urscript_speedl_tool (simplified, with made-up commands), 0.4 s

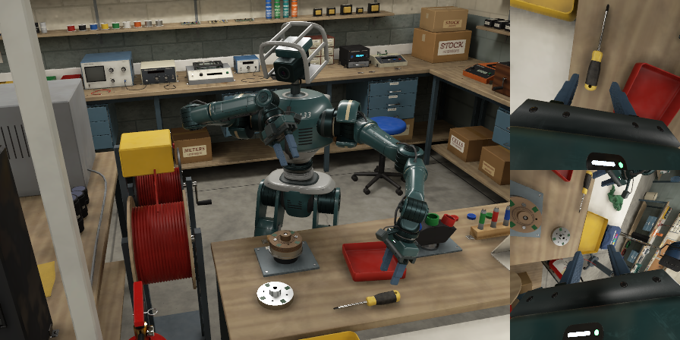R 85 574 1337, 28 69 -67, 60 -67 -44, 46. L 361 859 1135, -25 97 -5, -18 0 98, 58. Base. Camera 962, -1 42 91, 100 3 0

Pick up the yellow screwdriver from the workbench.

right: speedl(in_tool([0.000, 0.000, 0.000, 0.00, 0.00, 0.00]), a=5)
right: rq_move(149)
left: speedl(in_tool([0.000, -0.002, 0.026, 0.00, 0.00, 0.00]), a=5)
left: rq_move(130)
set_base([0.000, 0.000, 0.000])
